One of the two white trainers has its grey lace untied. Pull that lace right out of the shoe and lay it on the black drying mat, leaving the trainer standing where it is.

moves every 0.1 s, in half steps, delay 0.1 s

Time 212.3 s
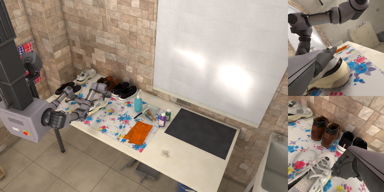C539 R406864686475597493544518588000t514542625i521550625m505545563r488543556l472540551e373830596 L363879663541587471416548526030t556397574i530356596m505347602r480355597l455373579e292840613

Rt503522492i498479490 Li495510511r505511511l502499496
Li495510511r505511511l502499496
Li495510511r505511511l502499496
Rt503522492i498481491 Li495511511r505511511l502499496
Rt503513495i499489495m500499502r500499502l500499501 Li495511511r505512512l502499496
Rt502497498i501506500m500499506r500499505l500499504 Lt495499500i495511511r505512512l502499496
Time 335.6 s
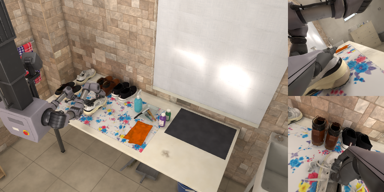C539 R391868694469595501565520573001t514534625i521557625m505544574r489540566l473538560e362829599 L362880663542586471416549524033t557397574i531351590m505347602r480355597l455373579e291840613

Rt501505500i500496501 Li492503502r509516515l502499496
Rt501506500 Lt499500500i492503502r509516515l502499496
Rt500506500i500495500 Li492503502r509516515l502499496
Rt500505500i500493498 Lt500499500i492503502r509516515l502499496
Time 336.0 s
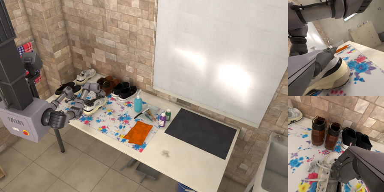C539 R391868694469595502565520573000t515538625i521553626m505544574r489540566l473538560e362829599 L362880663542586471416549524033t556397574i531351590m505347602r480355597l455373579e291840613

Rt499506500i499493498 Lt494498500i492503502r509516515l502499496
Rt500507499 Lt494498500i492503502r509516515l502499496
Rt500507499i500498499 Lt495498500i492503501r509516515l502499496
Rt501509497i500492497m500500499l500500499 Lt495498500i492503501r509516515l502499496
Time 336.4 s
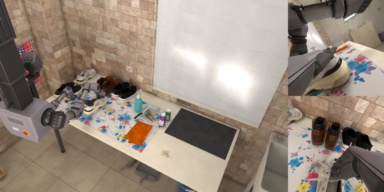C539 R391868694469595501565520573000t515540626i521551626m505544574r489540566l473538560e362829599 L362880663542586471416549524033t556396574i531351590m505347602r480355597l455373579e291840613

Rt502515494i499486494m500500497r500500498l500500497 Li492503501r509516515l502499496
Rt502522492i498480491r500500497 Lt495499500i492503502r509516515l502499496
Rt503522492m500500497 Li492503502r509516515l502499496
Rt504520493i499486493m500500497r500500497l500500498 Li492503501r509516515l502499496
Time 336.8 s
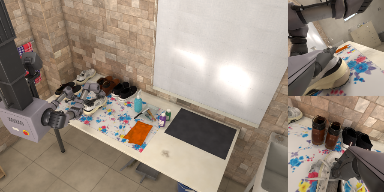C539 R390868694468595501565521573000t511543625i520545624m505544571r489541563l473538557e362829599 L362880663542586471416549524032t555396574i531351590m505347602r480355597l455373578e291840613

R496494498500496500500t504512497i499494497m500500497r500500497l500500498 Lt498499500i492503501r509516515l502499496
R494480501502492502500m500500497l500500498 Lt499500500i492503501r509516515l502499497
R491466505504488504500m500500497r500500497l500500498 Li492503501r509516515l502499497
R489462505503486506500m500500497l500501498 Lt498499500i492503501r509516515l502499497
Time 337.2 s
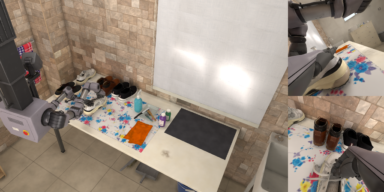C539 R390866694468595500562521576000t510545624i520547624m505544568r489541560l473538555e362828599 L362880663542586471416549524033t556397574i531351590m505347602r480355597l455373579e291840613

R490470503501490506500t505511497i499490496m500500497r500501497l500501498 Lt499500500i492503501r509516515l502499496
Rt506513496i499488495m500500497l500501498 Li492503501r509516515l502499496
R498498496500498502500t506515495i499486494m500500497r500501498l500501498 Lt498499500i492503501r509516515l502499496
Rt504498500i500503501m500500499r500501501l500501500 Lt500499500i492503501r509516515l502499496
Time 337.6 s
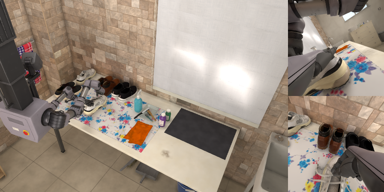C539 R388860696465594500557522580000t510545625i520546624m505545566r488541557l473539552e364826601 L362880663542586471416548524033t556397574i531351590m505347602r480355597l455373579e291840613

Rm500499504r500499504l500499503 Li492503501r509516515l502499496
Rm500499506r500499506l500498505 Lt495499500i492503501r509516515l502499496
Rt504500500m500499507r500499506l500498505 Li492503501r509516515l502499496
Rt504502500i500499500l500499504 Lt494498500i492503501r509516515l502499496
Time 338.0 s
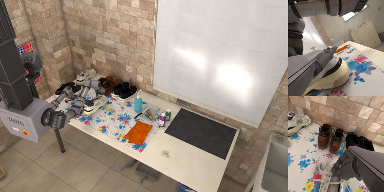C539 R388860696464593500556522580000t512542625i521549625m505543571r489541563l473538556e364826601 L362880663542586471416549524033t556396574i531351590m505347602r480355597l455373578e291840613

Rt503502499l500500502 Lt497499500i492503501r509516515l502499496
Rt503501499i500501500 Lt499500500i492503501r509517516l502499496
Rt502500499m500500501r500499501l500500501 Lt497499500i492503501r509517516l502499496
Ri500503501 Lt498499500i492503501r509517516l502499497
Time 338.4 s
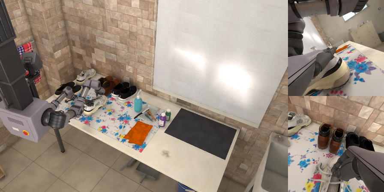C539 R388860696464593500556522580000t512541624i520548625m505543572r489541564l473538558e364826601 L362880663542586471416549524033t556397574i531351590m505347602r480355597l455373578e291840613

Rm500500501r500500501 Lt499500500i492503501r509517515l502499497
Rr500500501 Lt497499500i492503501r509517515l502499497
Rt503505499i500498499r500501500 Li492503501r509517515l502499496
Rt502505499m500500498r500500498l500501498 Lt499500500i492503501r509516515l502499496
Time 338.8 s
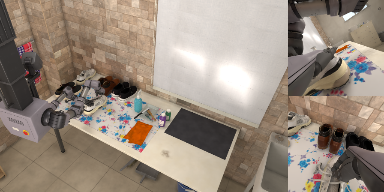C539 R388860696464593500556522580000t512541624i521551626m505543574r489540566l473537559e364826601 L362880663542586471416549524033t556397574i531351590m505347602r480356598l455373579e291840613

R498502498502500498500 Lt498500500i492503501r509516515l502499496
R495498506504500498500t502501499i500503500m500500499r500500499l500500499 Li492503501r509516515l502499496
R495496511508500499500t502494500i501511502m500500501r500500501l500499501 Lt500500501i492503501r509516515l502499496
R496492516510502499500t502491499i502516502m500500502r500500502l500499502 Lt495498500i492503501r509516515l502499496
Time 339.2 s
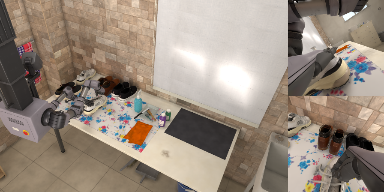C539 R388860697465594502556519580000t512540624i521548625m505543572r489540564l473538558e363826601 L362880663542586471416549524033t556397574i531351590m505347602r480355597l455373579e291840613

R496494514508502499500t501492500 Li492503501r509517515l502499496
R497498506506500499500i501508500 Li492503501r509517515l502499496
Rt500499501i500501499 Lt498499500i492503501r509517515l502499496
Rt501500500i500498499 Li492503501r509516515l502499496
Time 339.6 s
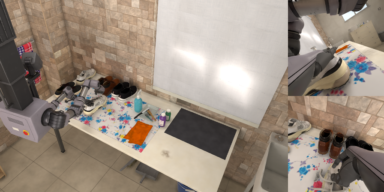C539 R388858700466594507557514581006t514532624i522563627m505543574r489540566l473537559e363826601 L362880663542586471416549524033t556397574i531351590m505347602r480356598l455373579e291840613

R498502496 Li492503501r509516515l502499496
R495508493498500502500 Li492503501r509516515l502499496
R477528485491496505500t501501501i500499500 Lt495498500i492503501r509516515l502499496
R466546478489494509500 Li492503501r509516515l502499496
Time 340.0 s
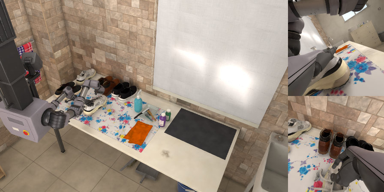C539 R387859700465594507556515581005t515533624i522561626m505543574r489540566l473537559e363826601 L362880663542586471416549524033t556397574i531351590m505347602r480355597l455373578e291840613

R472552483491496507500t500501500 Li492503501r509516515l502499496
R487546491 Lt495499500i492503501r509516515l502499496
R496534496 Li492503501r509517516l502499497
R498524496 Li492503501r509517516l502499497
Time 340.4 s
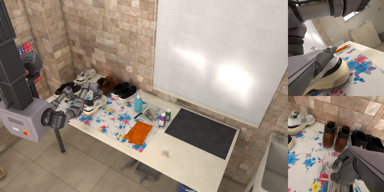C539 R382868698462592501554521582003t515534624i522560626m505543574r489540566l473537559e361827600 L362880663542586471416549524032t556396574i531351589m505347602r480355597l455373578e291840613

Lt498500500i492503501r509517515l502499497
Lt499500500i492503501r509517515l502499496
Ri500499500 Lt500500501i492503501r509517515l502499496
Rt500503500i499495500 Lt495498500i492503501r509516515l502499496
Rt500504500i499494500 Lt499500500i492503501r509516515l502499496
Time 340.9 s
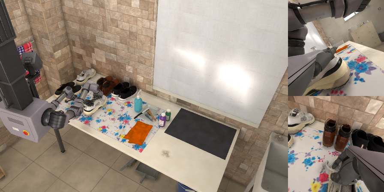C539 R382870698462592501554521582003t515534624i522559626m505543574r489540566l473537559e362828600 L362880663542586471416549524033t557397574i531351590m505347602r480355598l455373579e291840613

Rt500504500i499494499 Lt497499500i492503501r509516515l502499496
Rt500505500i499493499 Lt498499500i492503501r509517515l502499496
Rt500505500 Lt499500500i492503501r509517515l502499496
Rt500505500i500496500 Lt498499500i492503501r509517515l502499496
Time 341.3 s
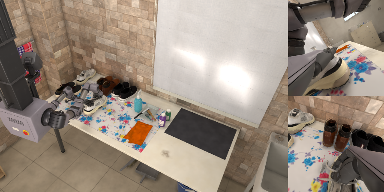C539 R382870698462592501554521582000t515537624i521553625m505543574r489540566l473537559e361828600 L362880663542586471416549524033t556397574i531351589m505347602r480355597l455373578e291840613

Rt500505500i500496499 Li492503501r509516515l502499496
Rt500507500i500496499 Lt499499500i492503501r509516515l502499496
Rt500507499 Lt497499500i492503501r509516515l502499496
Lt495498500i492503501r509517516l502499497
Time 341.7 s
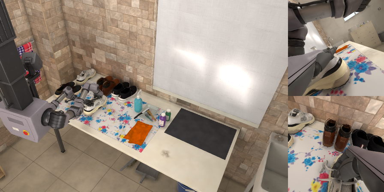C539 R382870698462592501554521582000t515539626i521550625m505543574r489540566l473537559e361828600 L362880663542586471416549524033t557397574i531351589m505347602r480355597l455373578e291840613

Rt501510497i499492497m500500499r500500499l500500499 Li492503501r509517516l502499497
Rt501511496i499490496m500500497r500500497l500500497 Li492503501r509517516l502499497
Li492503501r509517515l502499496
Ri499490496m500500497r500500497 Li492503501r509517515l502499496
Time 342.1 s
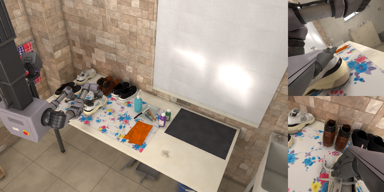C539 R382870698462592501554521582000t514541626i521549625m505543573r489540565l473537558e361828600 L362880663542586471416548524032t556396574i531351589m505347602r480355597l455373579e291840613

Rm500500497r500500497l500500498 Li492503501r509517515l502499496
R498500496m500500497l500500498 Li492503501r509517515l502499496
R494482499502496500500m500500497r500500497l500500498 Li492503501r509517515l502499496
R490464503502492502500m500500497r500501497l500501498 Li492503501r509517515l502499497
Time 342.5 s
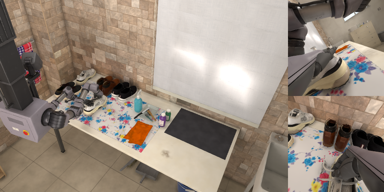C539 R382870698462592501554521582000t513541625i520548625m505543568r489540560l473537555e361827600 L362880663542586471416549524032t556396574i531351589m505347602r480355597l455373578e291840613

R487452507504490502500m500500497l500501498 Li492503501r509517515l502499497
R487454507504492504500r500501498 Li492503501r509516516l502499497
R490470503502494502500t503511496m500501498r500501499l500501499 Li492503501r509516515l502499496
Rt503512496r500501499l500501499 Li492503501r509517516l502499496
